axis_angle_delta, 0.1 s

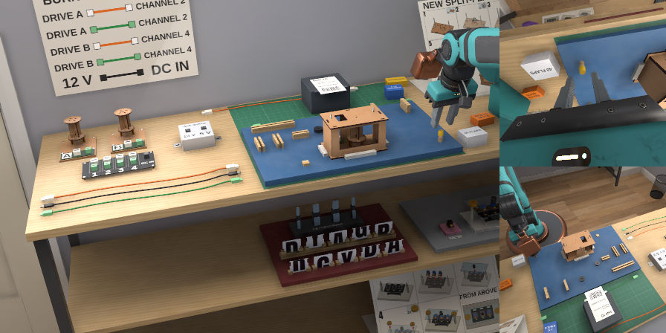R 541 183 77, 28 13 -95, -42 91 0, 32. Camera -995 382 808, 86 17 -48, 15 -99 -8

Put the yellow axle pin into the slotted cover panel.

position: -0.1 0.1 -1.7
